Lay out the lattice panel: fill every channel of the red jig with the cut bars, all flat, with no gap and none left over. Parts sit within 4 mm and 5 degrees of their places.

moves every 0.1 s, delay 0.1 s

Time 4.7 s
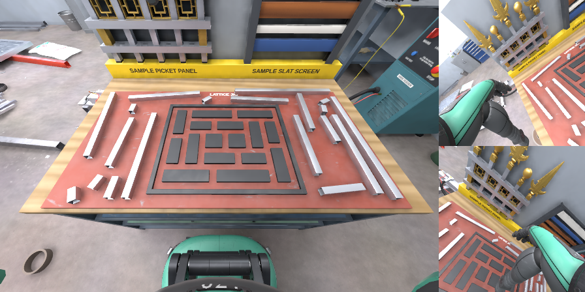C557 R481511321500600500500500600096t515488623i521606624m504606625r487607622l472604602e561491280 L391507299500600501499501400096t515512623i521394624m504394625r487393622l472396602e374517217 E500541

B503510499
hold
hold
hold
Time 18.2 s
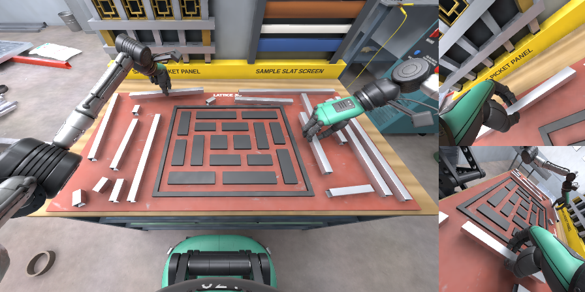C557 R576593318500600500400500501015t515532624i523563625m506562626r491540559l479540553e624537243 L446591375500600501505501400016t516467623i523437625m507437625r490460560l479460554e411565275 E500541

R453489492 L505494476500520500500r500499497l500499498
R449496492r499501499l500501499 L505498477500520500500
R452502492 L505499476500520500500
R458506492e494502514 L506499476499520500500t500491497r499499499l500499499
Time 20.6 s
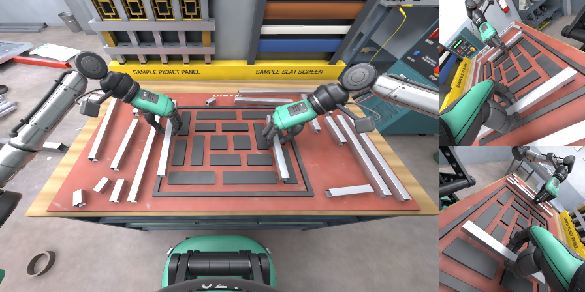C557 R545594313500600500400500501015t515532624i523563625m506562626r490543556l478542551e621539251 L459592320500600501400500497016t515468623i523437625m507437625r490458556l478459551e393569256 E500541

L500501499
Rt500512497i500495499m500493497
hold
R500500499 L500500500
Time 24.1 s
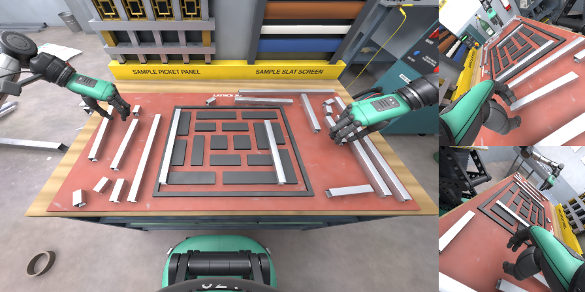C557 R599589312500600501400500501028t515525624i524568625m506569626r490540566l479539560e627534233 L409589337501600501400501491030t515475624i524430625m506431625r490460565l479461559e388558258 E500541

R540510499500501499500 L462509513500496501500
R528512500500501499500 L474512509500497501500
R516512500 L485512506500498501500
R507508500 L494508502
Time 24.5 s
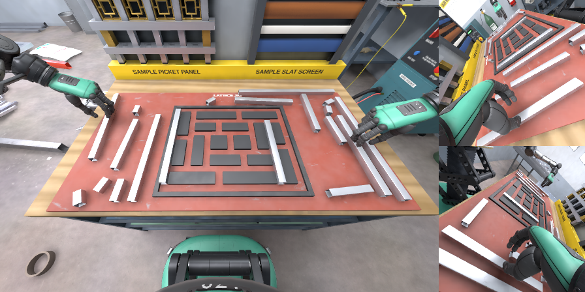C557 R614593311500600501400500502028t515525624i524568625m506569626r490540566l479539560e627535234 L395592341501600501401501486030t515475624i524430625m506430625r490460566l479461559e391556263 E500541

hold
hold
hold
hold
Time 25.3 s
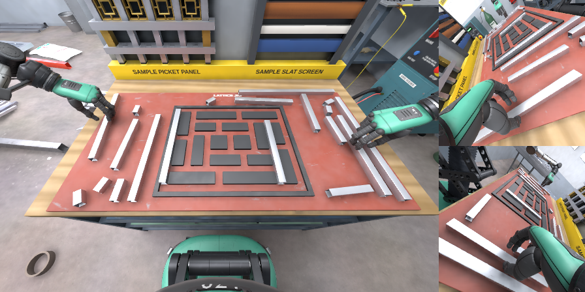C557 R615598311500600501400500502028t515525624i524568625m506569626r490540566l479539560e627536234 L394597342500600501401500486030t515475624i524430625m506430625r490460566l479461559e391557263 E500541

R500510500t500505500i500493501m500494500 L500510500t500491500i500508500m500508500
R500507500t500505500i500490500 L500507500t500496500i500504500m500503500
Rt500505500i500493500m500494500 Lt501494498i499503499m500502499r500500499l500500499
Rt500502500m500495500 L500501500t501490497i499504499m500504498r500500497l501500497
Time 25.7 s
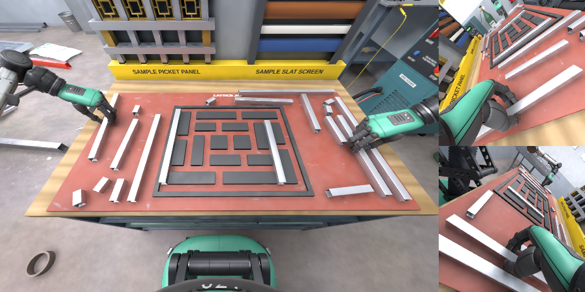C557 R615601311500600501400500502018t515529625i524561626m506563626r490540566l479539560e627537235 L394600342500600501401500486019t515470624i524436625m506435625r490460566l478461559e392558263 E500541

Rt500505499i499497499m500498499r500500499 Lt501487496i499506498m500506498
Rt501510497i499495498m500497498r500500497l500500498 Lr500500497
Rt501514495i499493497m499496497l501500497 Lr500500497l501500498
Rt501513496r500500497 Ll501500498
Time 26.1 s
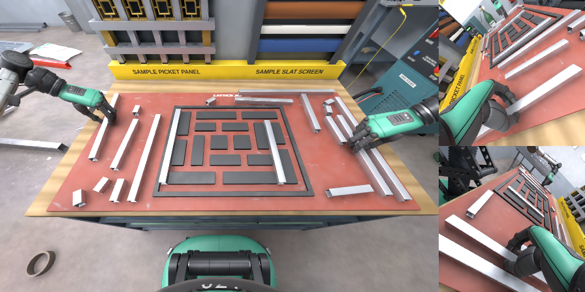C557 R615601311501600501400501502016t515531624i524561626m506562625r490540564l479539558e627537234 L394600342500600501401500486016t515467623i524437625m506436625r490460562l479461556e392558263 E500541

Rt501514497i499492498m500493498r500500497l501501497 Lt501490497r500500497l500500498
Rt502513497m500493498r500500497 Lr500500497l500500498
Rr500500497l500500498
R500499499r500500497l500500498 Lr500499498l500499498
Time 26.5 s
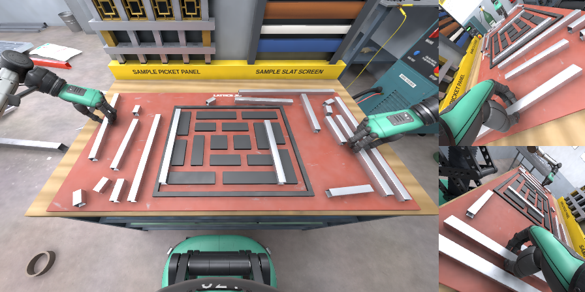C557 R615601311501600501400500502015t515530625i524560626m506561626r490540560l479540555e627537235 L394600342500600501401500486016t515467623i524437625m506436625r490460559l479461553e392558263 E500541

hold
Rr500501497l500501498
Lr500499499l500499499
hold
Rr499501499l500501499
R500495500 L500495500m500505498r499499499l500499499
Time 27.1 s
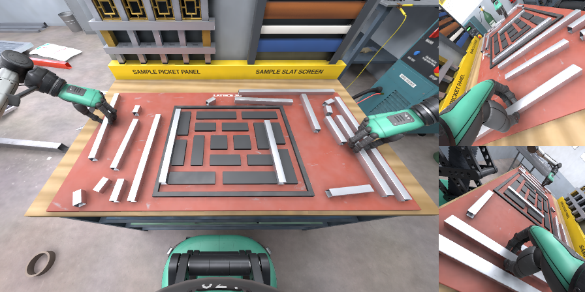C557 R615601311501600501400500502015t515530625i524560626m506561626r490541557l478541552e627537234 L394600342500600501401500486016t515467623i524437625m506436625r490459557l478459551e392558263 E500541

R500488500 L500487500
R496480500t502514496r500502499l500501499 L505477502500496500500
R489475501 L515472505500489500500
R477475503 L524474507500483500500
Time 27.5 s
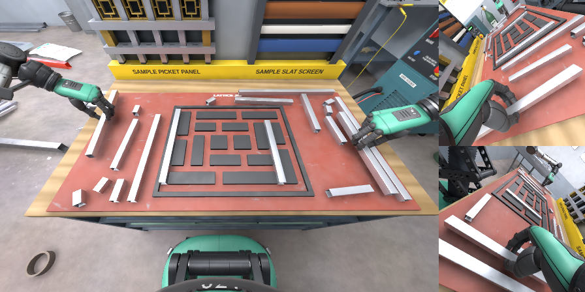C557 R613594311501600501400501502015t515530625i524561626m506561626r490543556l478542551e627535233 L396593343500600501402500480016t515467623i524437625m506436625r490458556l478458551e390557262 E500541

R463481506 L530483508500480500500
R452489508 L532491508500479500500
R448495509 L532496507500478500500
R448498508 L533498505500478499500
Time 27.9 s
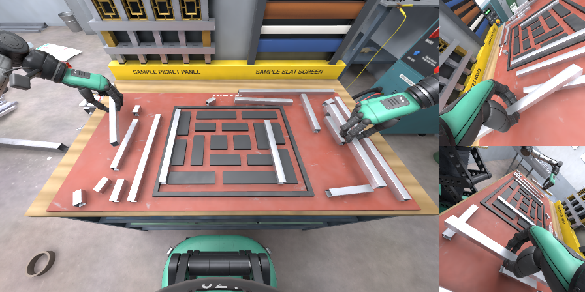C557 R596589314501600501400501502015t515530625i524561626m506561626r490543556l478542551e627536235 L409588346499600500412500453016t515467623i524437625m506436625r490458556l478458551e388560257 E500541

R448499508 L535499503501478499500
R448500508 L537499501501479500500e495504489
R448501508e494503519 L538499499500479500500
R452503507e493504520 L540499497500479499500
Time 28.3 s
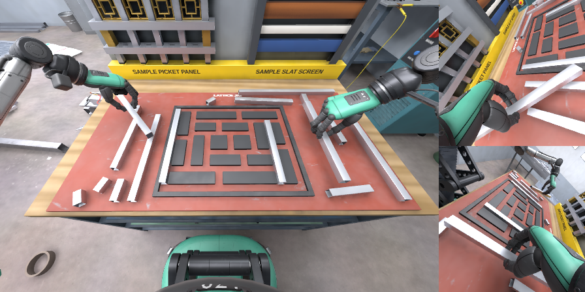C557 R575589318501600500400501502015t515530625i524561626m506561626r490543556l478542551e624538242 L423588347499600501429500429016t515467623i524437625m506436624r490458556l478458551e387562253 E500541

R458505507 L543499494500478499500
R467508505 L545499490500478500500
R478509503 L548499486500478500500
R489508501 L551499481500479499500
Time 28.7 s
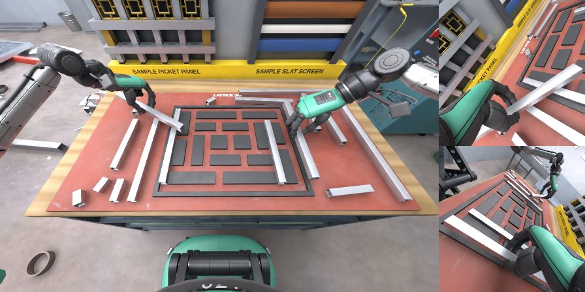C557 R561592320501600500400501502015t515530625i524561626m506561626r490543556l478542551e622540249 L444588342500600501456500410016t515467623i524437625m506436624r490458556l478458551e388565253 E500541

R496504500 L553499476500480499500
L554499472500481500500
L553499468500483500500
L551499465500485500500
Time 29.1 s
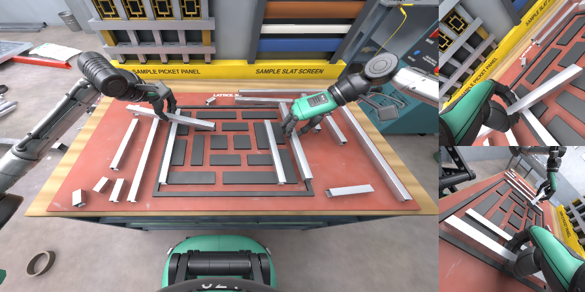C557 R560593320500600501400500503015t515530625i524561626m506561626r490543556l478542551e621541249 L462588332500600501477501403016t515467623i524437625m506436624r490458556l478458551e396571257 E500541

L549499463500487500500
L548499461499490500500
L546499459499492500500
L544500457499493500500
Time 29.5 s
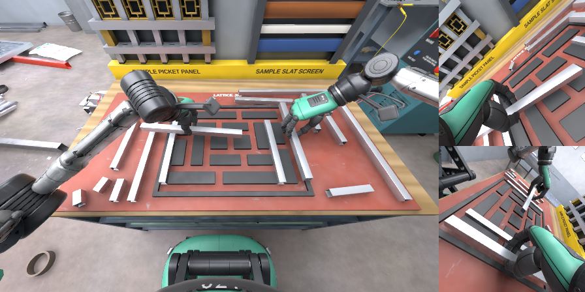C557 R560593320500600501400500502015t515530625i524561626m506561626r490543556l478542551e621541249 L482588317500600501493501400016t515467623i524437625m506436624r490458556l478458551e408578263 E500541

L543502455500494500500
L539505457500496500500e535511508
L534507461e524499513
L525509470499499500500e511488517
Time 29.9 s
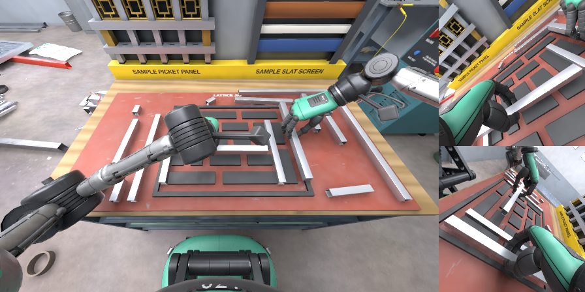C557 R560593320500600501400500502015t515530625i524561626m506561626r490543556l478542551e621541249 L497590300500600501499501400016t515467623i524437625m506436624r490458556l478458551e422582268 E500541

L515510481499499500500e505490512
L507509491e502497504
hold
hold
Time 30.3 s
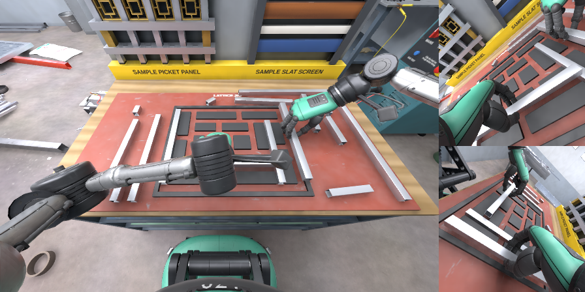C557 R560593320500600501400500502015t515530625i524561626m506561626r490543556l478542551e621541249 L502594295500600500500500400016t515467623i524437625m506436624r490458556l478458551e423579271 E500541

hold
hold
R500505500 L500502499
R500511500499500500500 L500505499
R500514500 L500508500
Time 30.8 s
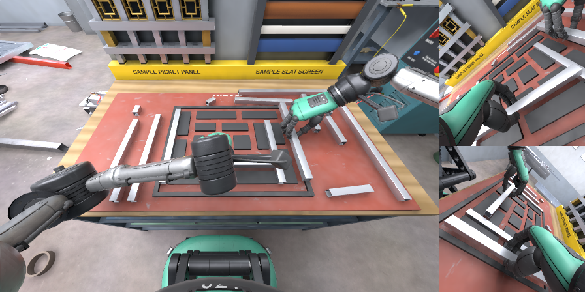C557 R560595320500600501400500502015t515530625i524561626m506561626r490543556l478542551e621542249 L502594295500600500500500400016t515467623i524437625m506436624r490458556l478458551e423580270 E500541

R500512500 L499509500
R500510499 L499509500
R500508499 L500508499
R500505499 L500508500
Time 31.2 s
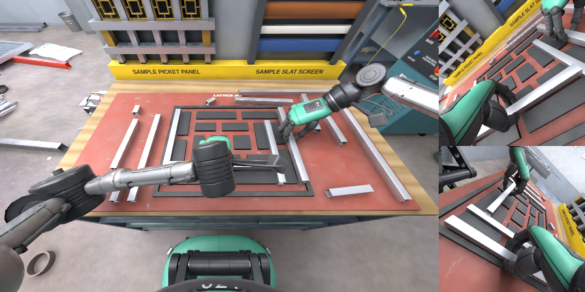C557 R560599320500600500400500502015t515530625i524561626m506561626r490543556l478542551e621543250 L502598295500600500500500400016t515467623i524437625m506436624r490458556l478458551e422581269 E500541

R500502500 L500508500
R500500500 L500506500
hold
hold
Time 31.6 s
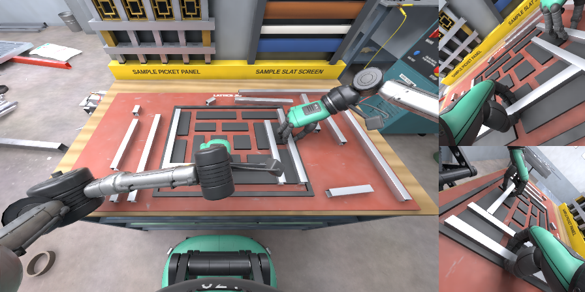C557 R560600320500600500400500502015t515530625i524561626m506561626r490543556l478542551e621543250 L502601295500600500500500400016t515467623i524437625m506436624r490458556l478458551e421581268 E500541

hold
Rt501507498i499496499m500497499 Lt500495499i500502500m500503499
R500498500t500499500i500499500m500499500 L500499500t500500501i500501500m500501500
Ri500501500m500501500 L500498500t500501500i500499500m500499500
R500497500t500499500i500502500m500502500 L500497500t500501500i500498500m500498500
R500492500t500499500i500503500m500503500 L500491499t500502499i500497500m500497500
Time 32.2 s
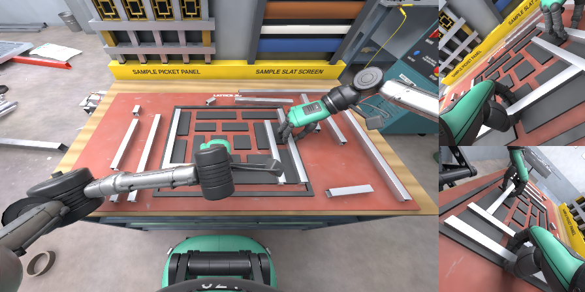C557 R560600320500600500400500502018t515528625i524562626m506562626r490543556l478542551e621543250 L502601295500600500500500400019t515469624i524436625m507436625r490458556l478458551e421581268 E500541

R502485500t500498500i500503500m500503500 L500484501t500502500i500497500m500497500
R509479502t500494500i500508500m500506500r500498504l500498503 L499477511500499500500t500504500r500501502l500501501
R518476505t500496499i499506499r500499503l500499503 L497474523500498501500t500504500m500498500r500500504l500502504
R532479509500499500500r500498507l500499503 L494479540500497500500t500504500i500499500r500501503l501503504e501485514
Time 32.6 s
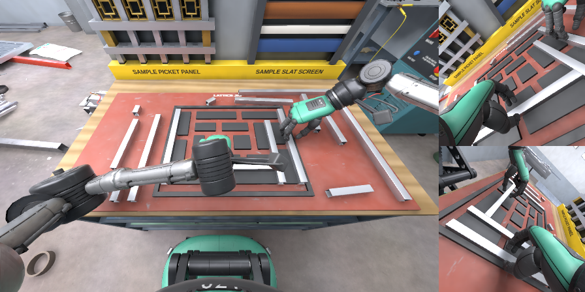C557 R564593321500600500400500502029t515524625i524569626m507568626r490542558l478541553e622541249 L501592299500600500501500400025t515473624i524432625m507432625r490459558l478459552e424579271 E500541

R544486512500498500500r500500504l501498504 L492487553500495500500i500499500r500501506l501501505e498484513
R551493514500498500500r500500504 L490495560500492500500
R553497514500498500500r500500502l501499503 L491498561501490500500r500500504l500500503
R553501514500497500500r500500502 L491500561501488500500r500500502
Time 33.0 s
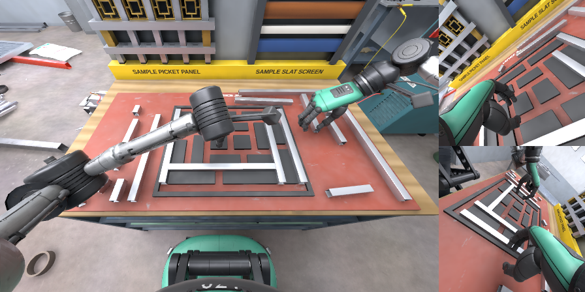C557 R583589326500600500400500500030t515524624i523570625m507569626r490541563l479539557e622540249 L498589321500600500511500401029t515475624i524432625m507431625r490460564l478460557e424574276 E500541

R551503514i500499500l500500502e495499511 L491500561501485500500r500500502l500500502
R545507512500498499500r500499501e494499513 L491500561501483500500t500501501
R538510510r500499501l500500502 L491500561501481500500l501500501
R525512507500499499500r500499501 L492501558501479500500i500499500e528481516
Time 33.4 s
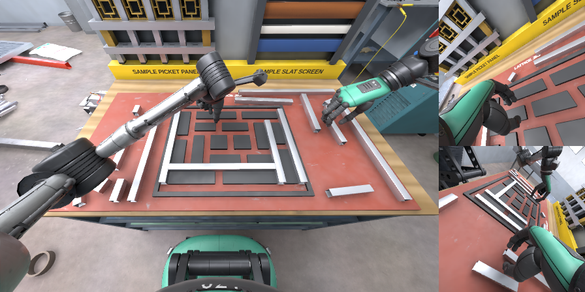C557 R599590330500600500400500497030t515524624i523569625m507569626r490541565l478539559e619540253 L494589343500600499529499404029t515476624i524431625m507431625r490460566l478461559e432568282 E500541

R515511504 L492502554501479500500e531478515
R506507501r500500501 L493505550502479500500
R502503500 L494508544502480500500
L495512531501485500500
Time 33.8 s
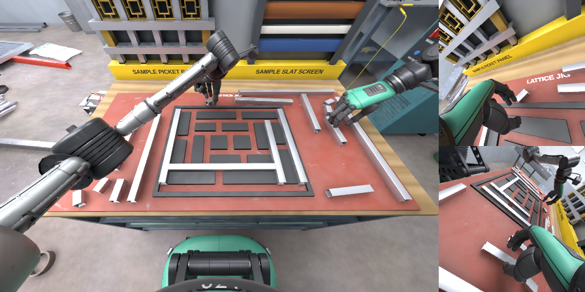C557 R605594332500600500400500497030t515524624i523569625m507569626r490540566l478539560e618541255 L492590364501600499555499417030t515476625i524431625m507431625r490460566l479461559e446560287 E500541

L497512519501491501500
L498509508501495501500
hold
L500500500
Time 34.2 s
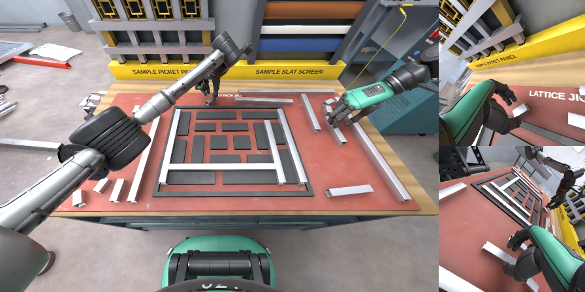C557 R605595332500600500400500497030t515524624i523569625m507569626r490540566l478539560e618541255 L490594371500600500565500424030t515476625i524431625m507431625r490460566l479461559e451558287 E500541

hold
hold
R500505500500499500500 L500505500
R499510500 L500510500
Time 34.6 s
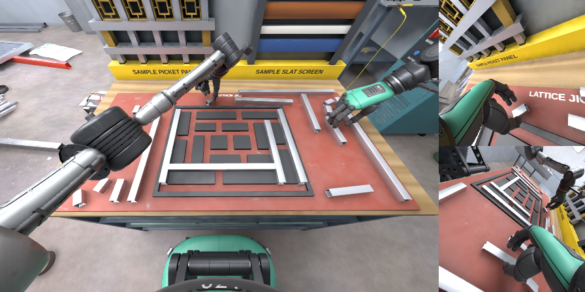C557 R605595332500600500400500496030t515524624i523569625m507569626r490540566l478539560e618542256 L490595371500600500565500424030t515476625i524431625m507431625r490460566l479461559e451558287 E500541

R499513500 L500514500
R500512500t500501500i500498500m500496499 L500512501t500496500i500501501m500502501
R500509500t500507500i500492500m500494499 L500510500t500493500i500507501m500507501
R500506500t500510500i500490500 L500507500i500511500m500510500
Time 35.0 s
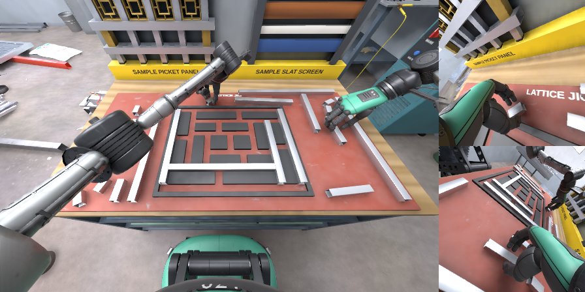C557 R605600332500600500400500496025t515526624i523566625m507566625r490540566l478539560e617543256 L490600372500600500565500424025t515473625i524432626m507434626r490460566l479461559e452560287 E500541

R500503500t500510501i500495500m500495500 Lt500494500i500507500m500506500
Rt500497500i501500500m500496500 Lt500499499i500503499m500501499
Rt500496500m500498500 L500500499t501493498m500502499
Rt501505498i499496499r500500499l501500499 Lt501488496i499504498m499504497r500500497l500500498
